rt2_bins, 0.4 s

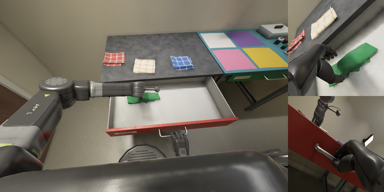R 211 -190 754, 77 -1 -64, 64 1 77, 0, tips 16 40 123, 22 52 125, 4 51 125, -12 56 120, -28 55 109. L 492 -28 798, 3 0 -100, -100 9 -3, 64, tips 15 -7 124, 21 -86 125, 4 -87 125, -12 -88 122, -28 -89 109. Base. Head -5 56. Camera 69 -8 1413, 55 -5 -84, -9 -100 0

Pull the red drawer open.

0 140 128 128 128 128 128 255 128 128 128 128 128 128 128 128 128 128 128 128 129 128 128 121 139 160 128 127 113 145 128 124 128 128 132 128 128 131 128 128 133 128 128 133 128 128 128 128 128 128
